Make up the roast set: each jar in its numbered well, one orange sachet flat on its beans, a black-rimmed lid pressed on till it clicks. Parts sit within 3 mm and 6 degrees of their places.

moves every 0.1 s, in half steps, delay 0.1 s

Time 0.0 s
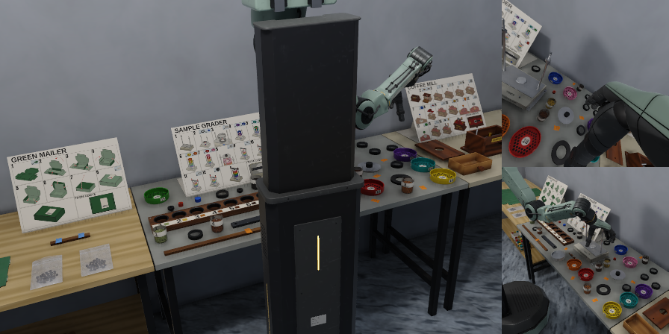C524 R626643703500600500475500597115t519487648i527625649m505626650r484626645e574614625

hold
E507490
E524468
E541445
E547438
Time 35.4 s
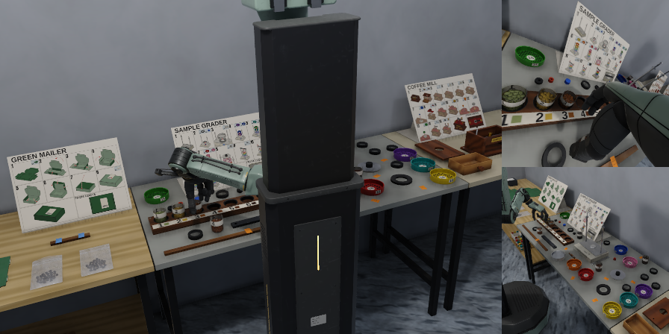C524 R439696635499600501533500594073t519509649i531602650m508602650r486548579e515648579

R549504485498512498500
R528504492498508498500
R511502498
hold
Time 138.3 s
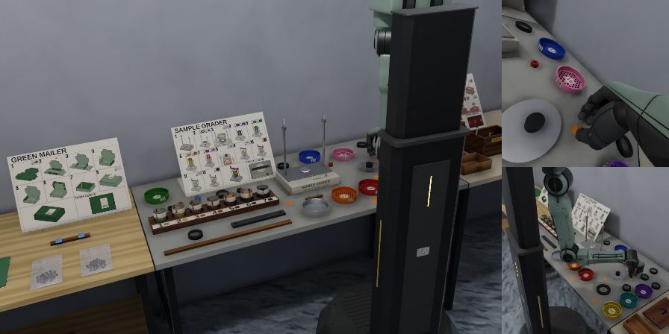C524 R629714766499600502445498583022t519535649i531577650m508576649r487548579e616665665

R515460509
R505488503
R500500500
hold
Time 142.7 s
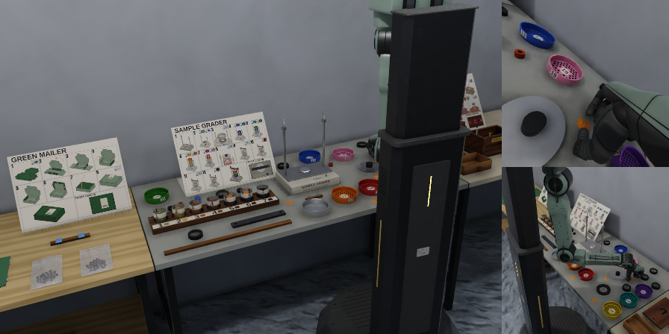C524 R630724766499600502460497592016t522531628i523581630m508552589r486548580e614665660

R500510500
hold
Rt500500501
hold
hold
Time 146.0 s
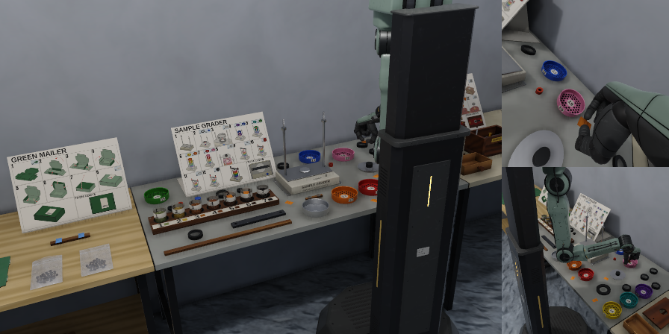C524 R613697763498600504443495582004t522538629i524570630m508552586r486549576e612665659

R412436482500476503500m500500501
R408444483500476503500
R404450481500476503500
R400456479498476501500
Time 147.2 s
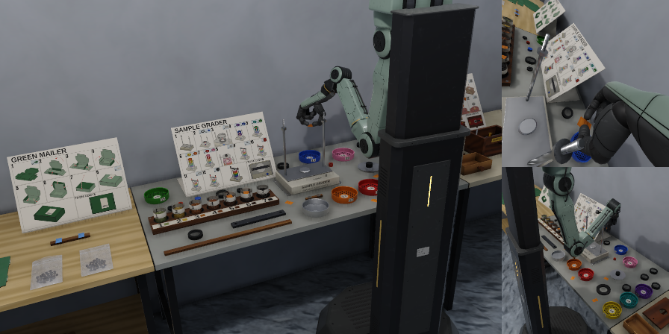C524 R548670748499600501409498541004t522538629i524570630m508552587r486549577e603663674

R397496459498480497500
R397500456498480497500
R397500453498482497500
R399504449498484497500
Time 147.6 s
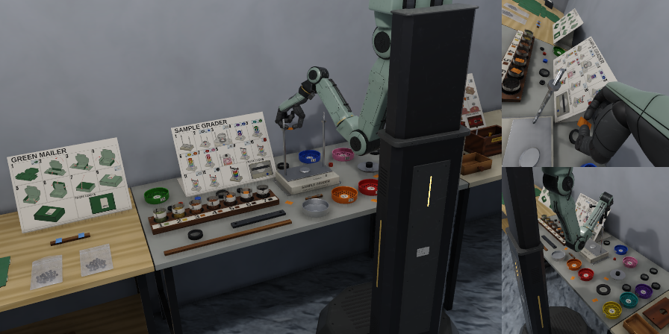C524 R526669739503600500404503527004t522538629i524570630m508552587r486549577e594661678

R403508444499484498500
R411514438499486498500
R420522428499488498500
R434530419500492500500
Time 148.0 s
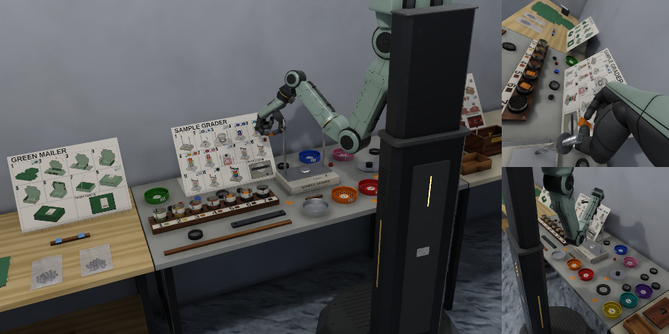C524 R505671726506600499401506515004t522538629i524570630m508552587r486549577e584659678

R448538411
R464548409501498504500
R481558408501498507500
R496568414500496513500
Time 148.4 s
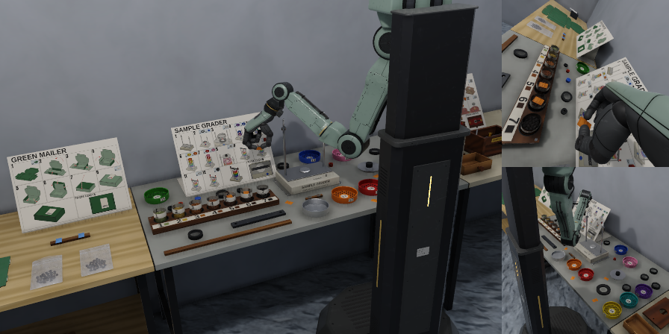C524 R493679708507600500401507511004t522538629i524570630m508552587r486549577e584661670

R506578424501492517500
R513582436500488520500
R516578446499486521500
R516566462499488518500
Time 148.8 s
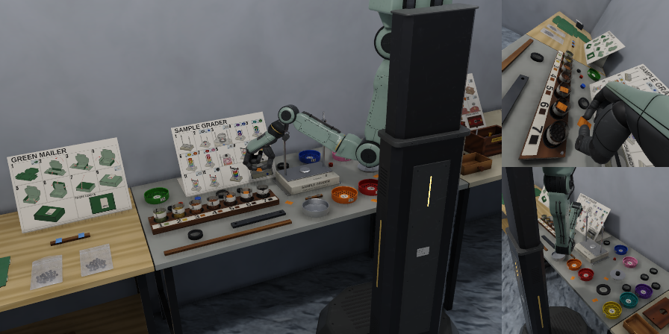C524 R493695691496600501400496505004t522538629i524570630m508552587r486549577e600665659

R513548475501490514500
R509528485499494508500i500499500
R503512495
hold
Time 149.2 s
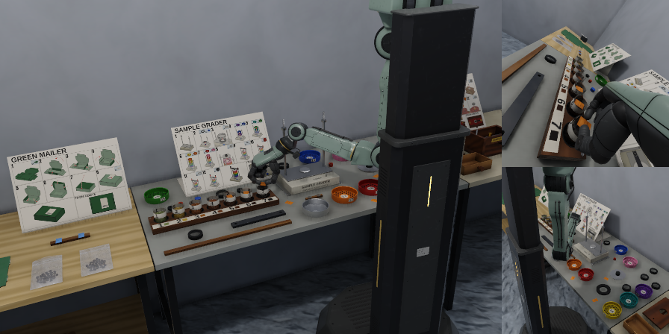C524 R495706684486599500401486498004t522538629i524570630m508552587r486549577e610665654

hold
hold
R498500501
R495498504500498500500
hold
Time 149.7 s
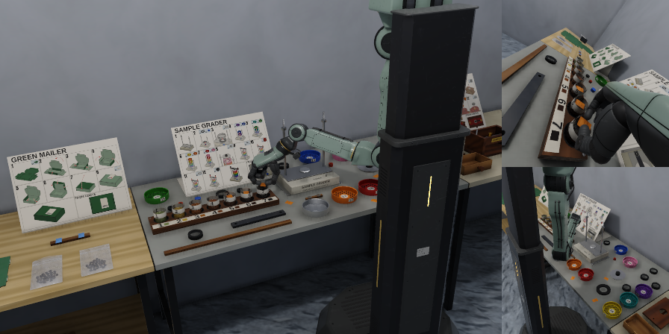C524 R495706684485599499401485498004t522538629i524570631m508552587r486549577e610665654

hold
hold
hold
Rt500501500
Rt500499500i500501500
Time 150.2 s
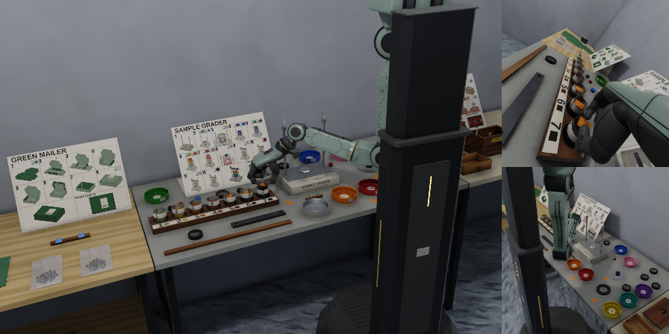C524 R494706685485599499401485497004t522538629i524570631m508552587r486549577e609665654

hold
Rt500498500i500502500
Rt500496500i499506500m500500501r500500501
Rt500494500i499509500m500500502r500500502
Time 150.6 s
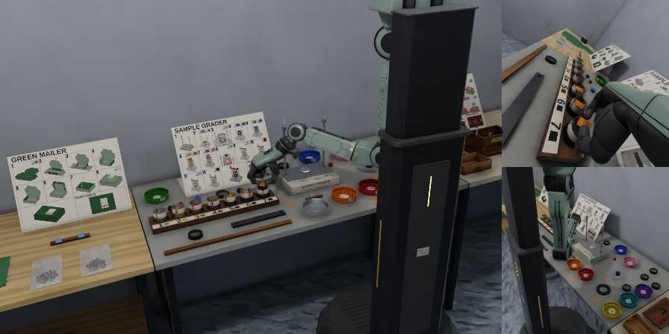C524 R494706685485599499401485497006t522537629i524571631m508552587r486549577e609665654

Rt500496500i499507500m500500502
Rt500499500
hold
Rm500500501r500499501
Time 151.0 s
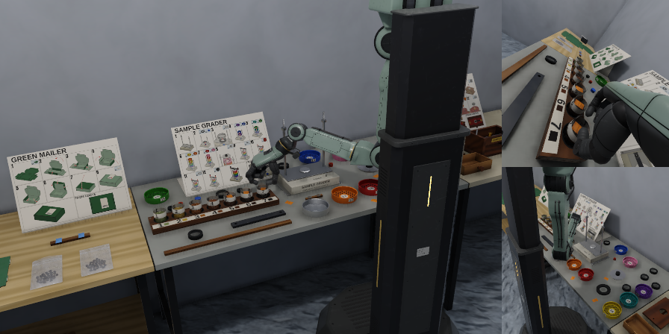C524 R494706685485599499401485497014t522532629i523580631m508552589r486548580e609665654

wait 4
R500494500
R498486501
R495476509
R490472520
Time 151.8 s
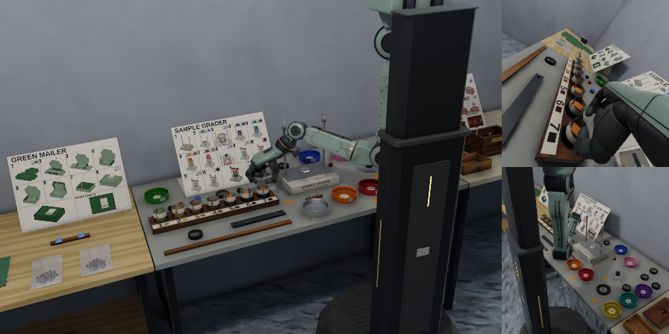C524 R494704685486599499401486497014t522532629i523580631m508552590r486548580e609665654

R485476527
R485482527
R491490517
hold
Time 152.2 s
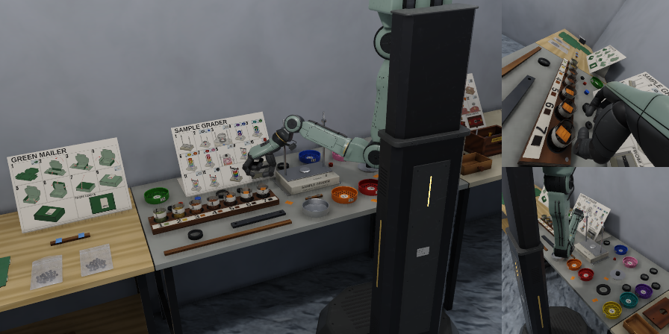C524 R491699691485599499401485497014t522532629i523580631m508552590r486548580e604665657

hold
hold
R512502493502492499500t500499500i500501500
R526504485502484499500
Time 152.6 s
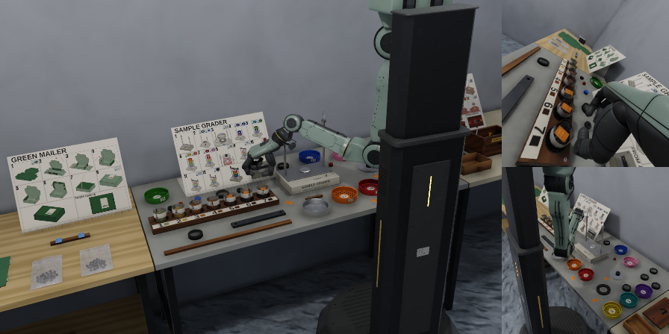C524 R491699690486599499401486496014t522532629i523580631m508552590r486548580e603665657

R540506476500476497500i500501500
R552510472501468494500t500499500
R555512470499466493500
R553512471499466493500
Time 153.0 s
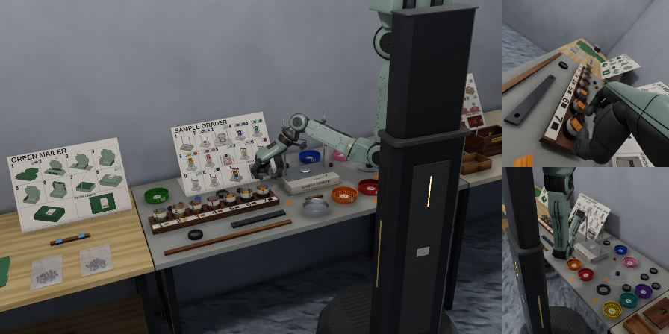C524 R501701685489599498404488476016t522531629i523581631m508552590r486548580e607665655

R547514473502464493500
R540512476502464493500
R536514482501464494500
R535518483501464494500
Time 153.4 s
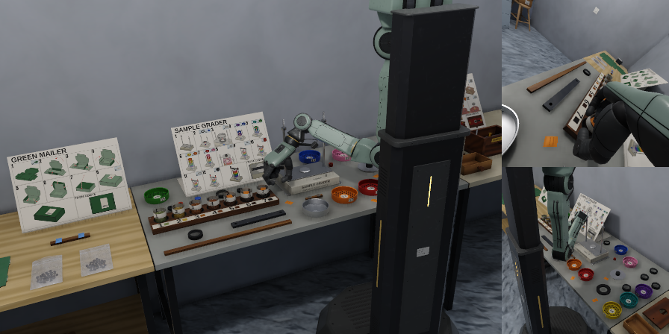C524 R511704679493600497413493451016t522531629i523581631m508552590r486548580e610665654

R532518483501468494500
R529516485502472496500
R521512488502480496500
R512508493500486497500
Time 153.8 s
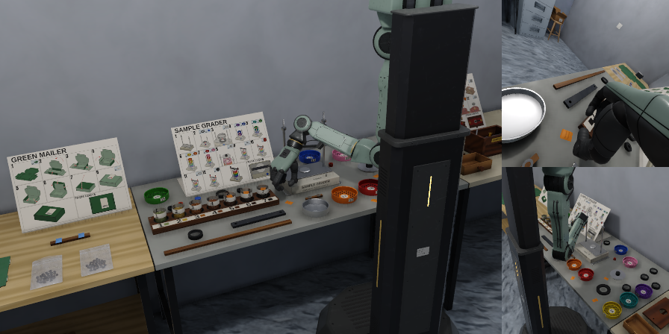C524 R519707676497600498427496432016t522531629i523581631m508552590r486548580e610665654

R506504498
hold
hold
hold
R503518500502498499500
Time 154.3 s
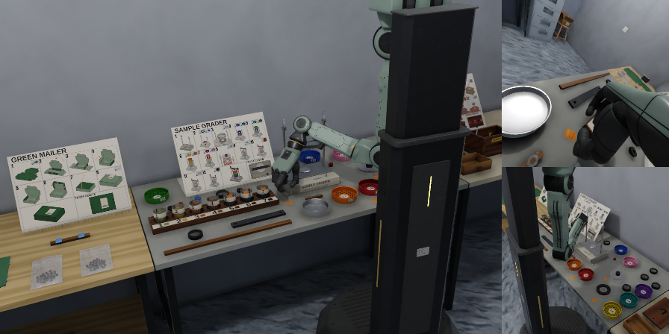C524 R520708675497600498430496429016t522531629i523581631m508552590r486548580e609665654

R506534501
R509540498500498500500
R508538497
R504538499
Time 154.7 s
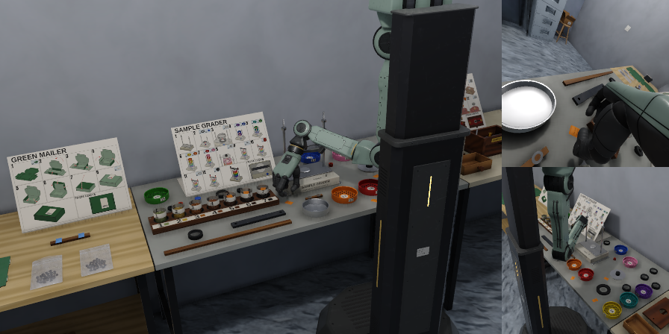C524 R521714675498600498431497428016t522531629i523581631m508552590r486548580e610665654

R503536500
R500530500
R500526500
R500520500
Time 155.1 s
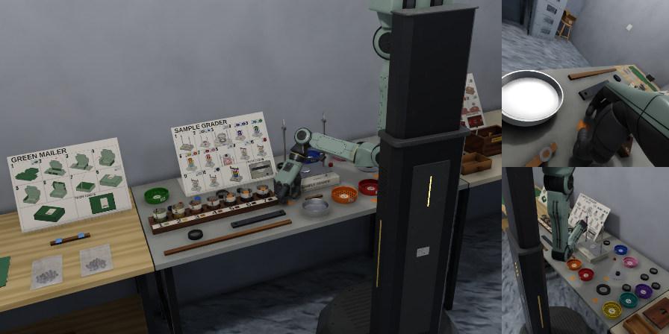C524 R521722675498600498431497428016t522531629i523581631m508552590r486548580e611665653

R500514500
R500508500
hold
hold
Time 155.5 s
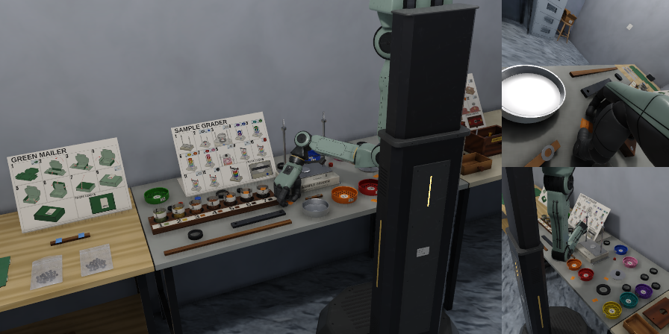C524 R521725675498600498431497428016t523531628i523581630m508552590r486548580e611665653

Rt500503501i500497501
Rt500504501i500496501
Ri500496501
Rt500503500i501495500
Rt500503500i501495500
Ri500495500
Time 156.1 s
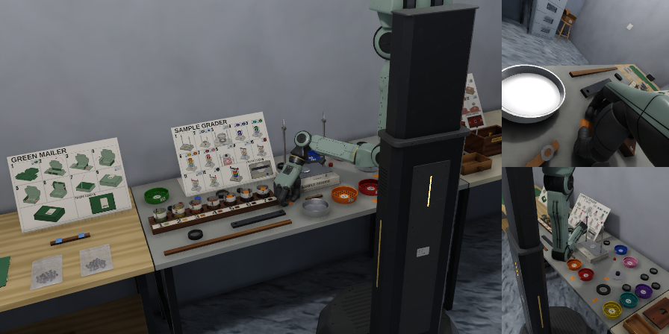C524 R521725675498600498431497428011t523534628i524577630m508552590r486548580e611665653

Rt500503501i500496501
Ri500496501
Rt499503501i500496501
Rt500503500i501496500
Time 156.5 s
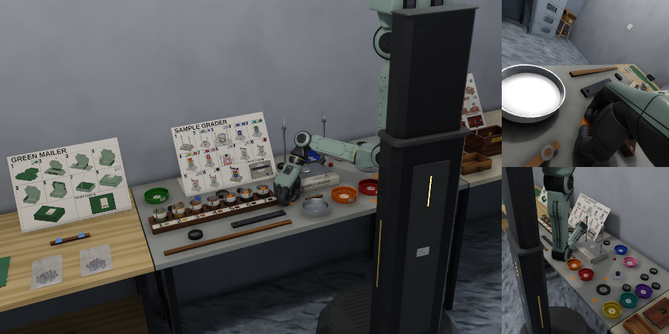C524 R521725675498600498431497428005t523537628i524571630m508552590r486548580e611665653

Rt500500499i500499499m500500499r500500499
Rt500501499m500500497r500500497
Rm500500496r500500496
Rt500501500m500500496
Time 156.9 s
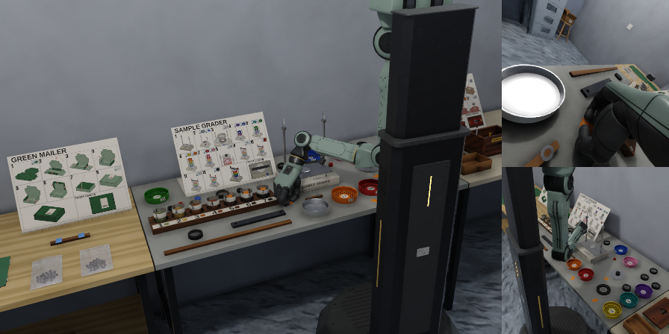C524 R521725675498600498431497428005t523537628i524570630m508552588r486548579e611665653

Rm500500497r500501497
hold
Rm500500498r500501498
R502500499
R502492499t500500501
